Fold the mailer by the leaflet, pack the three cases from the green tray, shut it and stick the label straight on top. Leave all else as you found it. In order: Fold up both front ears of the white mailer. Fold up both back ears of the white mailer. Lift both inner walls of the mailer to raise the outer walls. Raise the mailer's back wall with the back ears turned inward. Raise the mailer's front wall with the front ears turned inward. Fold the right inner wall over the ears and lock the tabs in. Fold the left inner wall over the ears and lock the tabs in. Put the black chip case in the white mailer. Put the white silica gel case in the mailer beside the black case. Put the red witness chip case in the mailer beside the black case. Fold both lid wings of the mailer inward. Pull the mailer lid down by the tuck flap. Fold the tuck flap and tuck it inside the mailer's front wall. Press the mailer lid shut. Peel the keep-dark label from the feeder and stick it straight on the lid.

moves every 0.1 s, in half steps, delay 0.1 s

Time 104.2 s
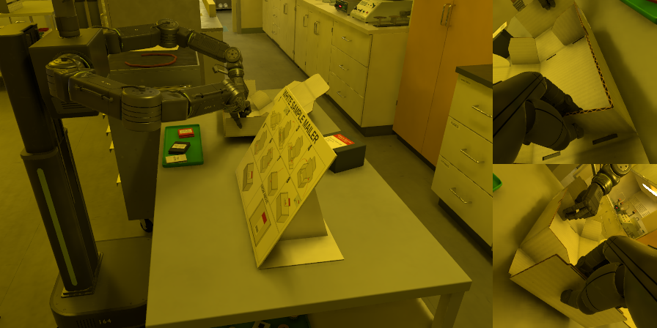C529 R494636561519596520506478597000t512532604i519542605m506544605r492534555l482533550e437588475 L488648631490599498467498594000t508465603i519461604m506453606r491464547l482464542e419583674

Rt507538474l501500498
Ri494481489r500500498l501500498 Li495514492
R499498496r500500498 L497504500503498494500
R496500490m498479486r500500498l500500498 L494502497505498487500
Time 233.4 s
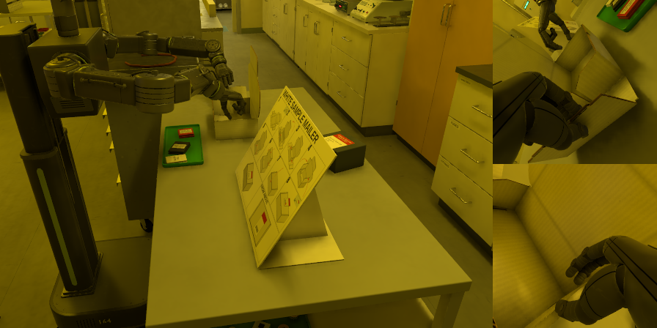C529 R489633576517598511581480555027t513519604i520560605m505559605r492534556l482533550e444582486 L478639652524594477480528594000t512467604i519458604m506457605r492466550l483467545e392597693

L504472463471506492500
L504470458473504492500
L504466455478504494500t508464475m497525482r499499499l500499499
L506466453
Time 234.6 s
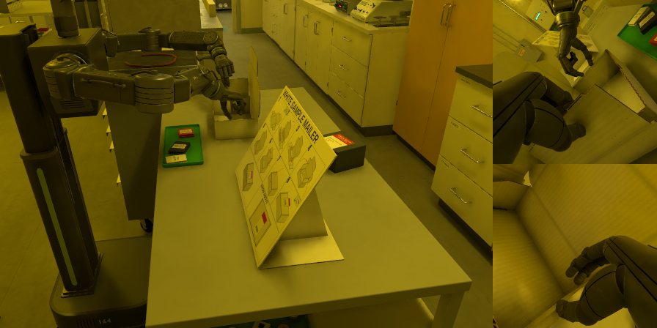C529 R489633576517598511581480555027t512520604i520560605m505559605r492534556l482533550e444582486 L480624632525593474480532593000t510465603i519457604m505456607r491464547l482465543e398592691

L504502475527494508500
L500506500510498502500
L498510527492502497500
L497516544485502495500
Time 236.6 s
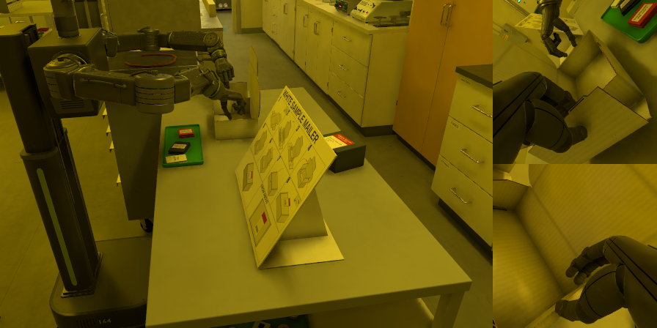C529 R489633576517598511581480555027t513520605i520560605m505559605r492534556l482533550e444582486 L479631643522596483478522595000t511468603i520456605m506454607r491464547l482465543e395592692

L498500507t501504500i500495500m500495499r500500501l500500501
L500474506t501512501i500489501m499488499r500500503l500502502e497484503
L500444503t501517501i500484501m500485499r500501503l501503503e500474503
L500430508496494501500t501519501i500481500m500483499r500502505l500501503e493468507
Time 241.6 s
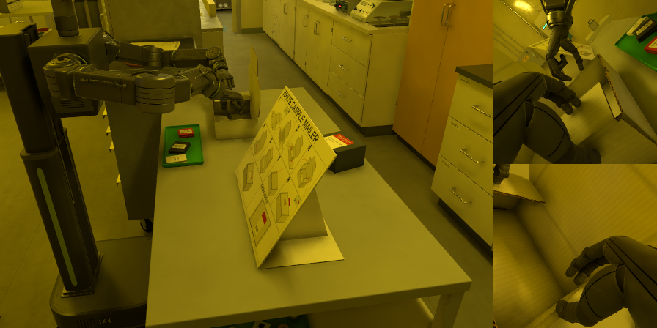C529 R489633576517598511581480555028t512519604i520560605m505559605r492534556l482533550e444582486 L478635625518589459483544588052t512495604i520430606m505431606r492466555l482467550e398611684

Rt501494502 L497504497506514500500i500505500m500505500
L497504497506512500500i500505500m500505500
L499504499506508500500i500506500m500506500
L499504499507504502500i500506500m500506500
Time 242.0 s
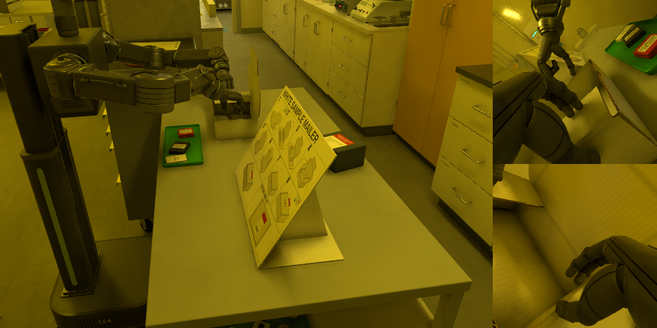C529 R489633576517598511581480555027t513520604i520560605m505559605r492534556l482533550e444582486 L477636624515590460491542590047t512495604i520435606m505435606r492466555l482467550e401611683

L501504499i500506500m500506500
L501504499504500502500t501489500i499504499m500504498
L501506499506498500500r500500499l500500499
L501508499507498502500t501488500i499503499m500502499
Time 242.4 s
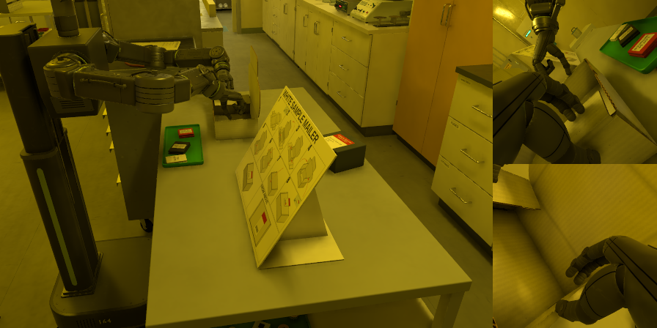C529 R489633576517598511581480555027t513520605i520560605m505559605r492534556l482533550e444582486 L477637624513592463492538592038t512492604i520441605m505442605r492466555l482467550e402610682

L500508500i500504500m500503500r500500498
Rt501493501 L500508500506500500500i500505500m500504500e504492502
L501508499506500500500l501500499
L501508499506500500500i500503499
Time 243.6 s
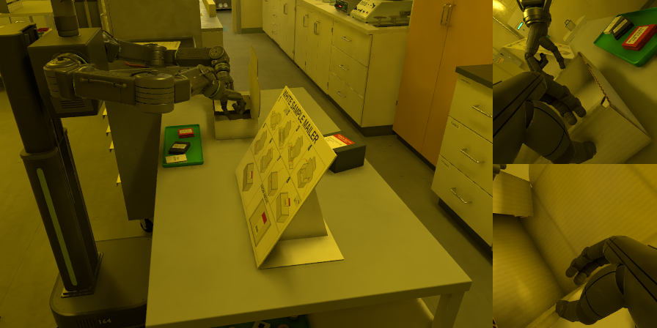C529 R489633576517598511581480555028t512519604i520560605m505559605r492534556l482533550e444582486 L477639625513594469491533594027t512486604i520446605m505447604r492466553l483467548e402609683

L500514508494500500500r500500499
L500516506492500500500t501493499i499505499m500504499l500499499
L501518501489500500500m500505500
L501520501487502498500i499505499r500500499
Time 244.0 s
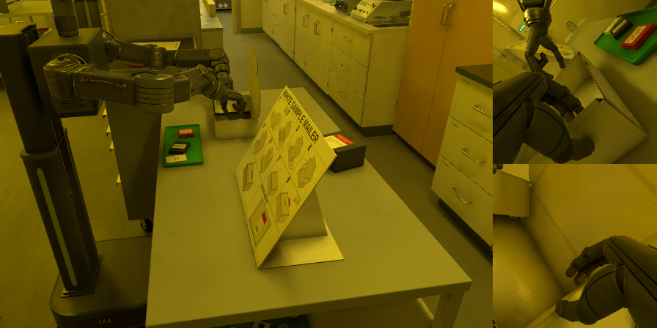C529 R489633576517598511581480555027t512520604i520560605m505559605r492534556l482533550e444582486 L477640626513593466491535593022t512483604i520447605m505448604r492466553l482467548e402610683

L500520500487502498500t501494499i500505499m500504499l500500499
L500520500489502500500t501492499m500504499r500499498
L501516499492500500500t501491499i500504499m500505498l500500498
Lt501490499i499505499r500500498
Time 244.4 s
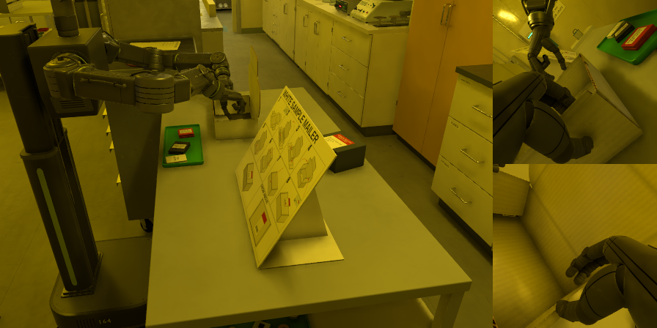C529 R489633576517598511581480555027t512520604i520560605m505559605r492534556l482533550e444582486 L477642626514590459493542590017t512480603i520450605m505451604r492466551l482466546e401613682

Rt501492500 Lt501490498m500506498r500500498l500499498
hold
Rt501492501 Lr500499498l500499498
Lt501490498i499506498m499507497
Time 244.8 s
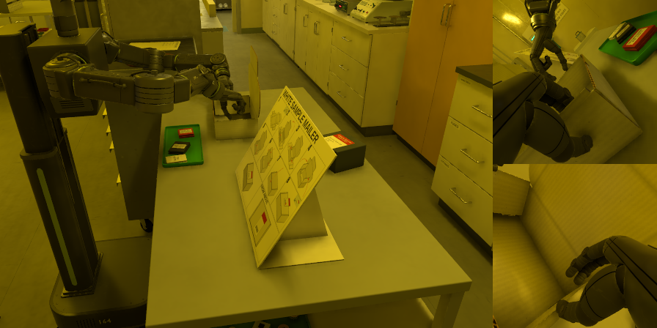C529 R489633576517598511581480555028t512519603i520560605m505559605r492534556l482533550e444582486 L477643627514589458492544590016t512479603i520450605m506451604r492465549l482466544e401613682

Lt502486497i499508497m499509496l501500500
Lt502485497i499509497r500500501l500501501
Lt502484496m499509496r500501502l500501502
Lt502483496i498509497m499510496
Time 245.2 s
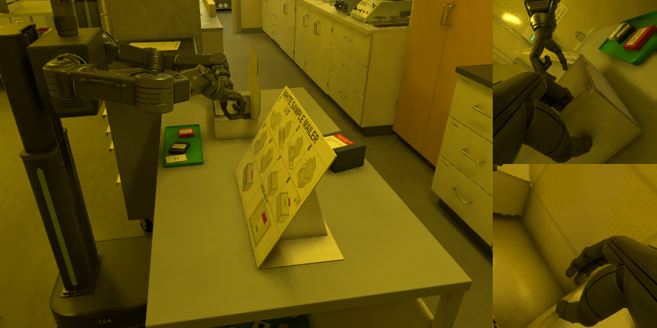C529 R489633576517598511581480555027t512519604i520560605m505559605r492534556l482533550e444582486 L477643627514590458492544590015t512479603i520451605m505451604r492464548l482465544e401613682

Rt502493502 L500516500504500502500t502482495i498509496m499510495
L500522506510500502500t502481494i498510496m500511495
L500524506517500503500t503480494i498511496
L500524503520498503500t503479493i498512495m500511495
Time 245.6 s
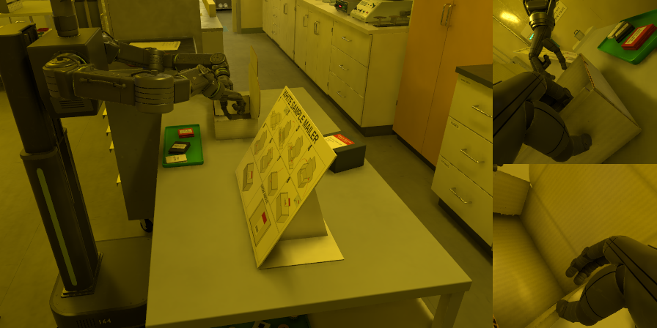C529 R489633576517598511581479555027t513520604i520560605m505559605r492534556l482533550e444582486 L477643627514590460492542591014t512477603i520451605m504451604r492465549l482466545e401613682

L500524500521498505500
Rt500490501 L501524499522498506500t503478492i498512495m499511494
L501526499524498508500
L502526496525496506500t504475490i497515495m499514494r500501501
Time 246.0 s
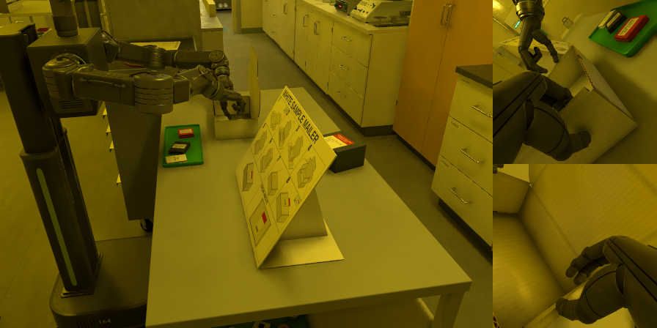C529 R489633576517598511581479554026t513521604i520560605m505559605r492534556l482533550e444582486 L477643627514595472491530595010t512475603i520452604m505452604r492464548l482466545e402610683

Rt500490501 L502528496527496508500t504474489i497515494m499514494
L502528496527496508500t504473488i497515494m499514494l501499499e516482496
L502524496520498506500t504472487
Rt501490502 L500520497t504472487i496513494m499513493r500501502
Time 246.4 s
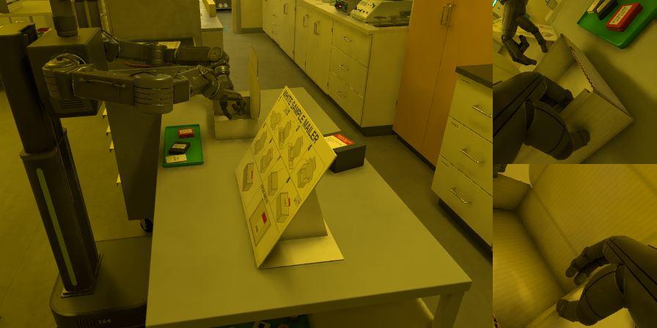C529 R489633576517598511581479555027t512520604i520560605m505559605r492534556l482533550e444582486 L477644627512599488488514598003t512473603i520457604m505457603r492464547l482466545e404606682

L501516499t505471486i498514493r500500502
Lt505470485m499513492
Rt501490501 L501518499506500503500t505469484i496514492m499514492
L503524497511498503500t506468483m499514491r500500501l500500499
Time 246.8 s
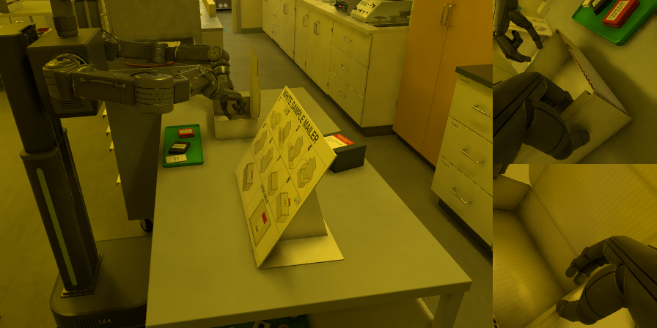C529 R489633576517598511581479555027t512520604i520560605m505559605r492534556l482533550e444582486 L477644627511599492488509599003t512473603i518457604m505457603r492464547l482465544e405605683

L503526497515498505500t506467482i498516491
Rt501489501 L502530496520498506500
L503530497515500505500t506465481m499515491
L501528499510500505500t507464480i497516491
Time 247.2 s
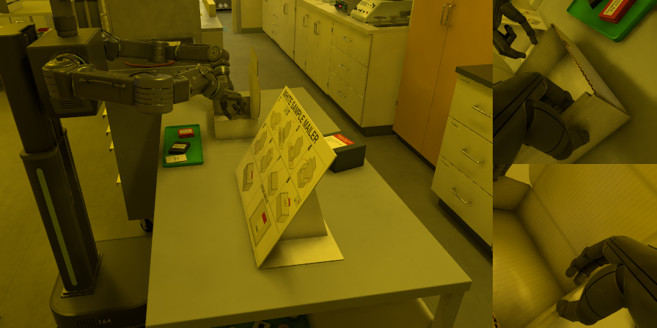C529 R489633576517598511581479555027t512520604i520560605m505559605r492534556l482533550e444582486 L477644627510599500487501599003t511473603i518458603m505458602r492464546l482465543e406603682

hold
hold
hold
Rt502488501 L503524506
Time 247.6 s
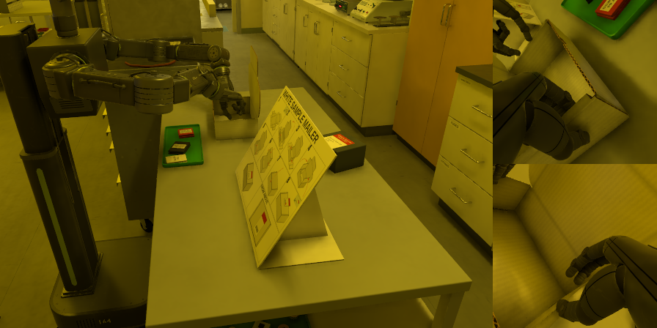C529 R489633576518598511581479555027t512520604i520560605m505559605r492534556l482533550e444582486 L477645627509599505487496599003t511474603i519459603m505458602r492464547l482465543e407603681

L501522510
Rt502488502 L501524513
L501526516
L501530516
L501534516
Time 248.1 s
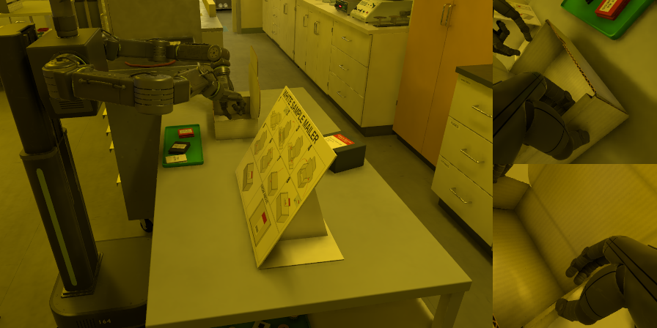C529 R489633576517598511581479554026t514521604i520560605m505559605r492534556l482533550e444582486 L477645627509599505487497599003t511473603i519458603m505458602r492464547l482465543e407603681

Rt500486501
Rt499486501
Rt499485501
hold
Rt498485501
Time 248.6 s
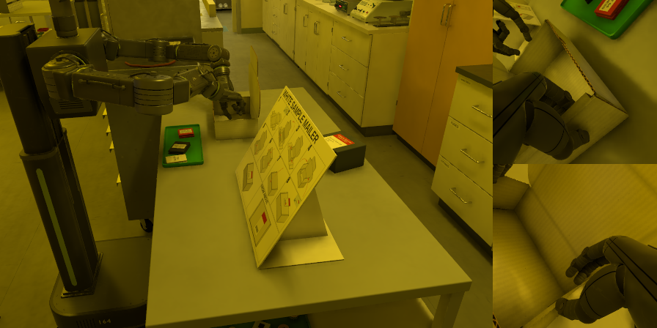C529 R489633576518598512581479554026t513521604i520560605m505559605r492534556l482533550e444582486 L477645627510599505488496599003t511473603i519458603m505457602r492463547l482465543e407603681

Rt498484501 Lt505470486i497513494m499512494r499500500
L501526510t501489497i499504498m500504498r500500501
L501520507t500501500i499500500m499500500
Rt498484501 L500510503t500501500i499499500m500499500
L500504500t500502500i500499500m500498500r500500501
L500502500t500502500i500498500m500498500
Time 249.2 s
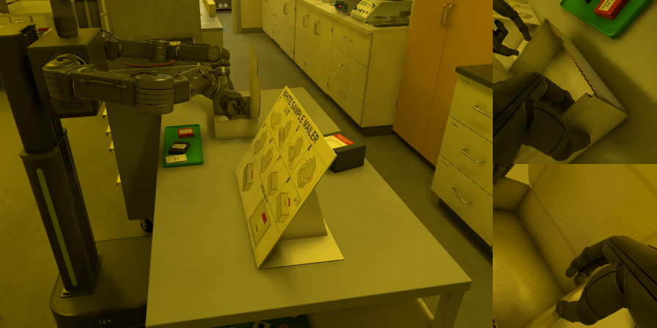C529 R489633576517598511581479555028t512519604i520560605m505559605r492534556l482533550e444582486 L477645627509599505487496599007t511475603i519456604m505456603r492463547l482465543e407603681

Lt501505500i500492500m500492501l500500501
Lt501509500i501484500m500485501r500503504l501502502
L499502501497500500500t501506501i501483500m500483502r500502505l500501504
Rt500488500 L501498501492500500500t501502501i501485500m500485501r500503509l500501503
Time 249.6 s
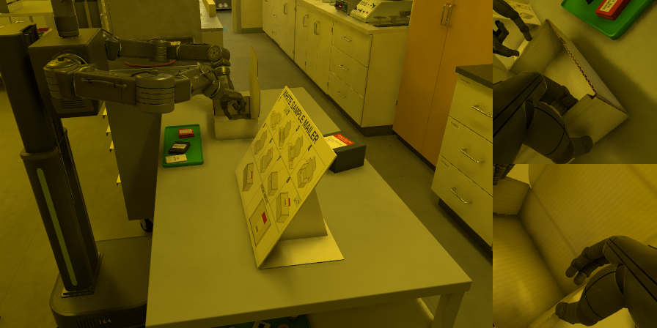C529 R489633577517598511581480555029t511518604i520560605m505559605r492534556l482533550e444582486 L477644627509600505487496599025t512482603i519444604m505444604r492465548l482466544e407603681

L503496503483500500500i500491500m500495501
Rt501488501 L503492503473502498500m500502501l500500501
L501490504468502498500i500503501r499500507l500500501
Rt501489501 L500488506466502496500i500506501m500505500r499499507l500500501
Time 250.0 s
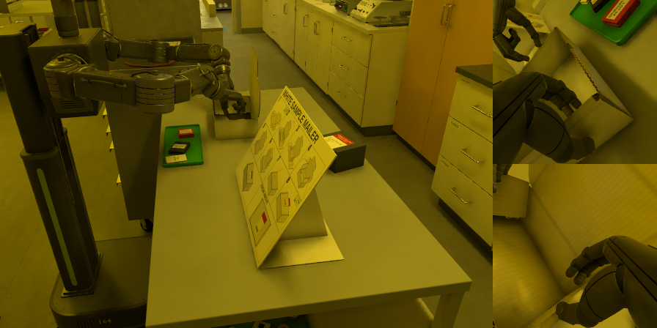C529 R489633576517598511581479555029t512518604i520560605m505559605r492534556l482533550e444582486 L477643627510599494488507599036t513482604i520433604m505435606r492467555l482467547e406604682

Rt501489501 L500488506469502496500m501505499l500500501
L498486504472502496500i500504500m501505499r500500501l501500501
Rt501490501 L498486504476502498500r501501497l501500501
L500492503484502498500r501500495l501500502
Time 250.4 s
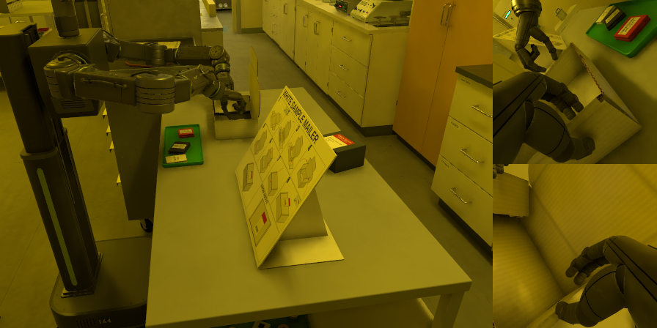C529 R489633576517598511581480555029t512518604i520560605m505559605r492534556l482533550e444582486 L477640627512596475490526596031t513482604i520439605m506440605r491466560l482467548e403607683

Rt501491501 Lt500493499i500503499m499503499l500500501
Rt501491502 Lt501492499r500500497l500500499
Li500503500r500500497l500500498
Rt502491502 Lt500492499i499503500m500503499
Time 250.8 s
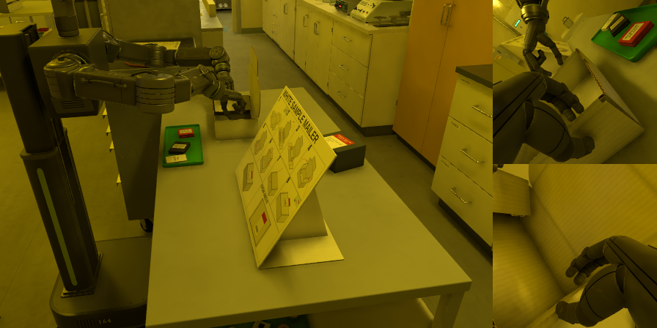C529 R489633576517598511581480555029t512518604i520560605m505559605r492534556l482533550e444582486 L477640627513595471491531595027t513481604i520441605m505442605r492466555l482467549e402609683

Rt502491501 Lt500495499m500502500r500500497l500500498
Lt500493499i500503500m500503500
Rt502492501 Lt501490498i500504499m500504499r500500498l501500498
Li500504499r500500498l501499498
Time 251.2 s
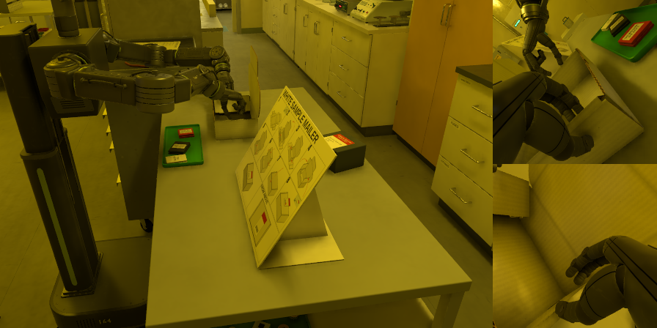C529 R489633576517598511581480555028t512519604i520560605m505559605r492534556l482533550e444582486 L477640627512595471491531595024t513479604i520442605m505443605r492466552l482467547e402609683

Lt500489497i499506499m500505499r500500498
Lr500500498l500500498
L499500501497500500500m500504499r500500498l500500498
L500502506t501491498i500504499m500504499
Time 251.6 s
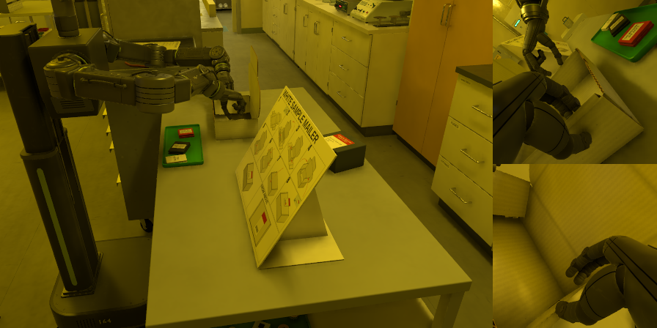C529 R489633576517598511581480555028t512519604i520560605m505559605r492534556l482533550e444582486 L477640627512595471491531595017t512475603i519446605m505446604r492467550l482466544e402609683

L500502506497500500500t501491498r500499498l500499499
Rt502493501
Lt500492498i500505499m500505499
Lr499499499
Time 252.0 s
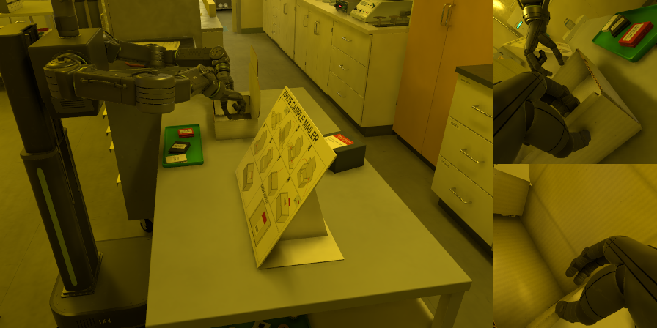C529 R489633576517598511581480555028t512519604i520560605m505559605r492534556l482533550e444582486 L477640628513594469491532594014t513473603i520446605m505447605r492466548l482465543e401609683

Lm500505498
Lt500492498i499505499m500505498
Lr500499499
Rt502493501 L500502500m499505498
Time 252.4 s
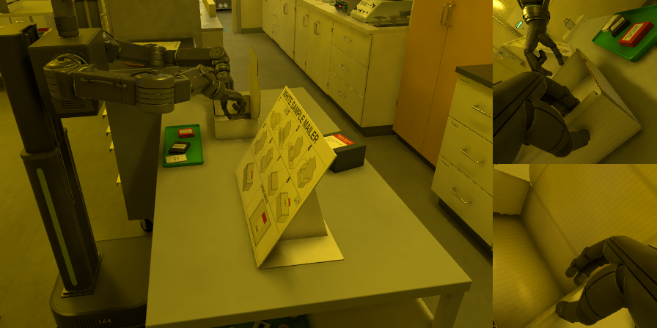C529 R489633576517598511581480555028t512519604i520560605m505559605r492534556l482533550e444582486 L477640628513594469491532594011t512472603i520448605m506448605r491465547l482465543e401609683

L500508503497500500500
L500512506494500500500
Rt502493501 L500516506492502500500
L498516504490502498500i499505498m500506498
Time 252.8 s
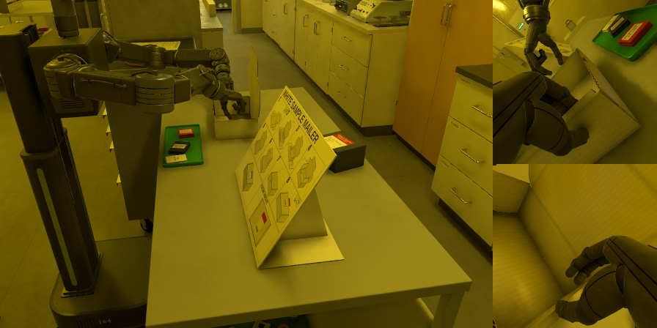C529 R489633576517598511581480555028t512519604i520560605m505559605r492534556l482533550e444582486 L477641629513594467491534594008t512469603i519449605m505449605r492464547l482465543e401610683

L500520503490502498500t501496499e497510497
L500524503489500500500
L500524503489500500500
L500522503490500498500
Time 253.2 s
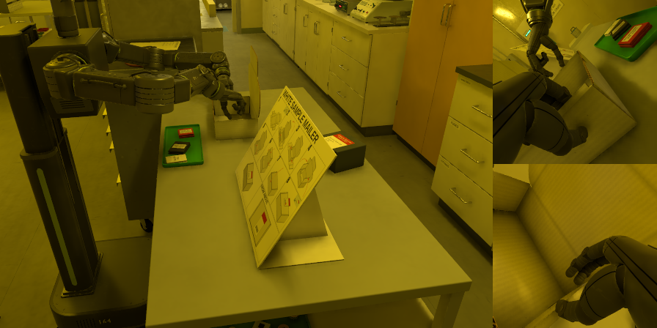C529 R489633576517598511581480555027t513520604i520560605m505559605r492534556l482533550e444582486 L477643629513591461492540591007t512469602i519449604m505448605r492464547l482465543e401612683

hold
hold
hold
L500514500500500503500
Lt502488496i499511497m499512495r500500501l500500501
